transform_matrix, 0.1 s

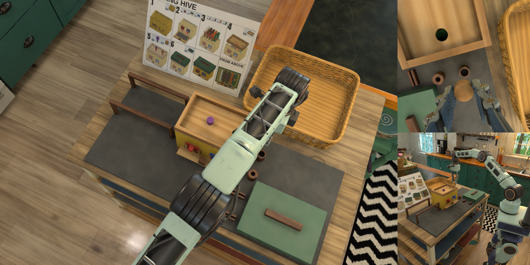R 614 -310 205, 0 0 -100, 97 -26 0, 30. Base. Camera 160 -181 1131, 41 8 -91, 18 -98 0
matrix: 0.258 0.966 0.005 0.614 0.966 -0.258 -0.001 -0.310 0.001 0.005 -1.000 0.205; gripper: 0.030
base: 0.000 0.000 0.000

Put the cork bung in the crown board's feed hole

matrix: 0.257 0.966 0.000 0.618 0.966 -0.257 -0.001 -0.278 -0.001 0.000 -1.000 0.234; gripper: 0.000
